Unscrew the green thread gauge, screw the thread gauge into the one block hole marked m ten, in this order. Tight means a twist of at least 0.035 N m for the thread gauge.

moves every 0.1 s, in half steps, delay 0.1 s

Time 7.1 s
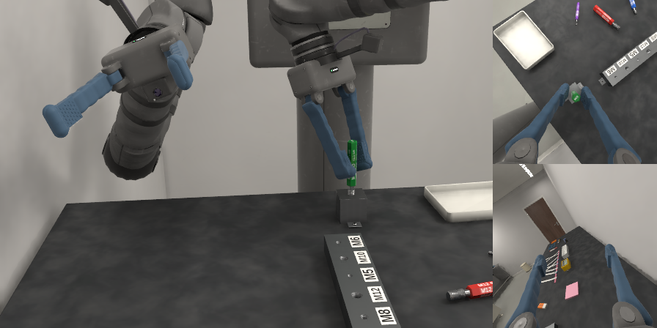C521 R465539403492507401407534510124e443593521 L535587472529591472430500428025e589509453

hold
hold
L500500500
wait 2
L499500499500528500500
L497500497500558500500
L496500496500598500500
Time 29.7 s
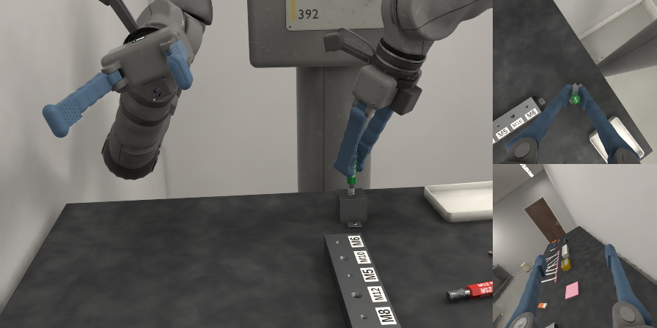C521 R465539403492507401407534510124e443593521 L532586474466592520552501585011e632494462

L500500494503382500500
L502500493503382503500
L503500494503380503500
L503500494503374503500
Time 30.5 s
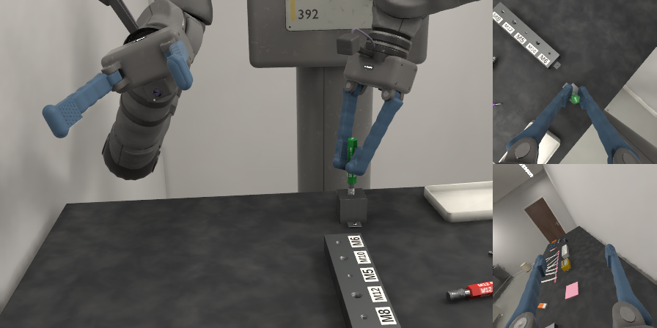C521 R465539403492507401407534510124e443593521 L532586471473591470428501570011e621498457

L510500499500342503500
L510500502500342503500
L510500505500342503500
L508500506500342503500
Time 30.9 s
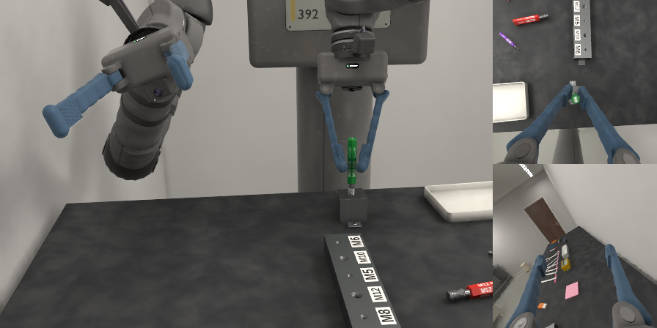C521 R465539403491507401407534510124e443593521 L534586471503591460400501494011e599501454

L507500507499360501500
L504500507499384501514
L501500507499422501500
hold
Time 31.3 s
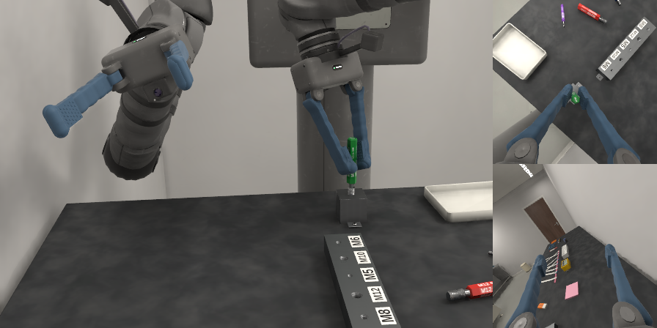C521 R465539403491507401407534510124e443593521 L535586472527591470425501434020e589507453

L500500503499480501500
L500500500499494501500
L499500499499520501500
L499500499500550500500
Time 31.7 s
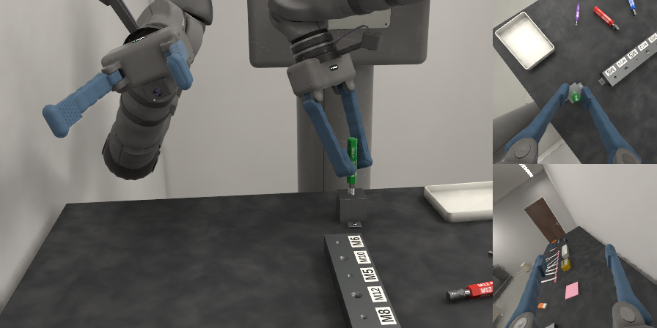C521 R465539403492507401407534510124e443593521 L535586472529591471429500429025e589508453

L497500497500588500500
L494500497500618500500
L493500498500640500500
L492500500500650500500
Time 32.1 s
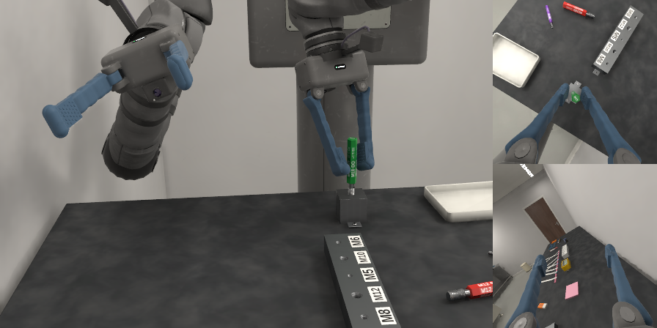C521 R465539403492507401407534510124e443593521 L534586471510591461403500475025e595503454

L491498502500654500500
L493500507501656501500
L493498507501656501500e665486533
L494498508501656501500e659484541
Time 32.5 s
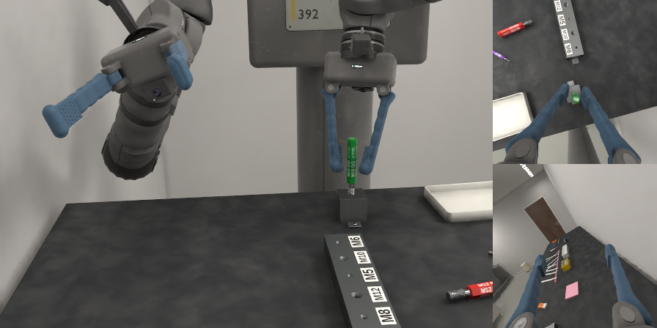C521 R465539403492507401407534510124e443593521 L533586472479592466416501554025e616499456

L494498508501650501500e632478544
L497498508503640503500e594462541
L495498507501630504500e558456534
L496496504501620504500
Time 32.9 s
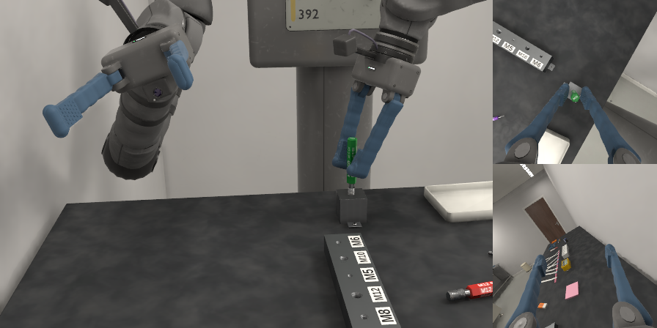C521 R465539403492507401407534510124e443593521 L533586473462592491477500597025e632494462

L497496503501614504500
L499496501501612504500
L500496503503612503500
L500498506501614501500
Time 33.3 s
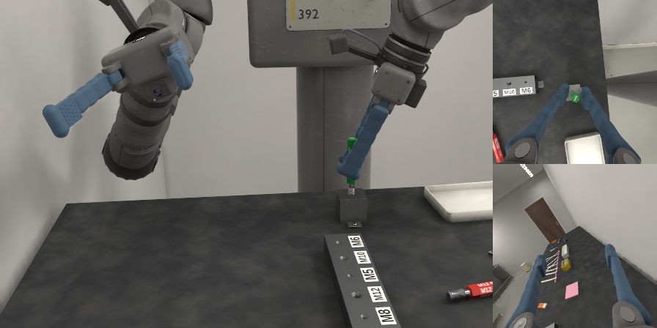C521 R465539403492507401407534510124e443593521 L533586474463592514536500593025e633491463

L501498507501622501500e452532474
L502500509501630501500
L505498506501640501500
L505498506501648501500
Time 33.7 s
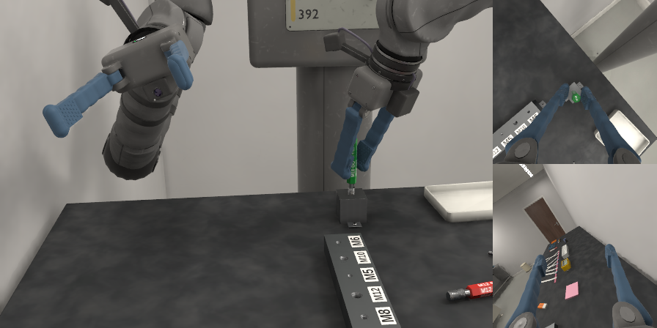C521 R465539403491507401407534510124e443593521 L533586474479592534585500552025e624495459

L506498503501642501500
L506498503503622500500
L506500500501590499475
L503500500501554499500
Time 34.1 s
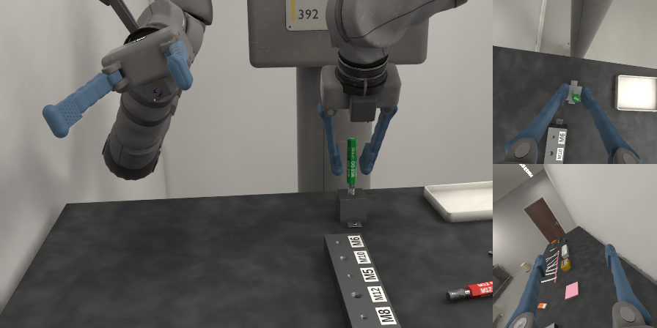C521 R465539403491507401407534511124e443593521 L534586475505591540599500487025e607494456

hold
hold
hold
hold
